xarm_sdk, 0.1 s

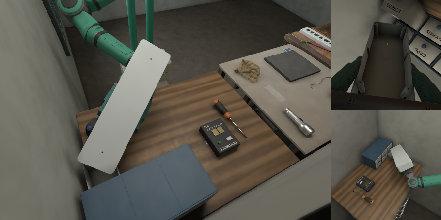R 634 -357 157, 83 -54 14, 54 75 -37, 102. Camera 955 -360 613, -55 25 -80, 35 94 6
arm.set_servo_cartesian([633.9, -357.4, 157.0, -69.8, 66.6, -104.0])
arm.set_gripper_position(676)

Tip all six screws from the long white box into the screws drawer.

arm.set_servo_cartesian([634.4, -356.6, 161.3, -72.5, 65.6, -106.4])
arm.set_gripper_position(638)
